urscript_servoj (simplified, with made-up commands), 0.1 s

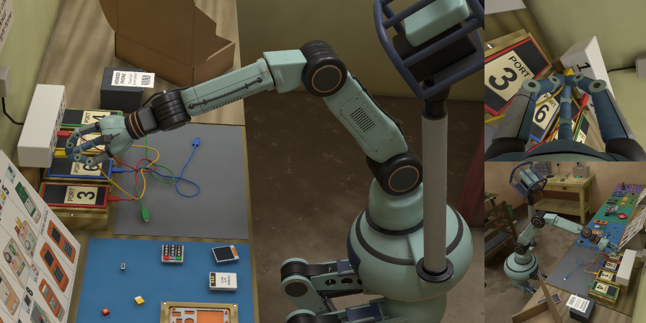R joints -11 21 77 -49 11 110, 776 103 133, 87 4 -48, 27 -86 43, 2, tips 0 -9 146, 6 4 145, -8 5 146. Torso joints 20. Base. Camera 556 1529 1227, -9 -79 -61, -99 5 9
servoj([-0.1833, 0.3579, 1.3506, -0.8550, 0.1875, 1.9257])
rq_move(252)
set_thumb([0.000, -0.009, 0.146])
set_index([0.006, 0.004, 0.145])
set_middle([-0.008, 0.005, 0.146])
set_torso([0.020])
set_base([0.000, 0.000, 0.0000])

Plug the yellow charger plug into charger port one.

servoj([-0.1807, 0.3707, 1.3320, -0.8223, 0.1894, 1.8918])
rq_move(255)
set_thumb([0.000, 0.002, 0.140])
set_index([-0.004, -0.003, 0.138])
set_middle([0.007, -0.004, 0.137])
set_base([0.000, 0.000, -0.0002])
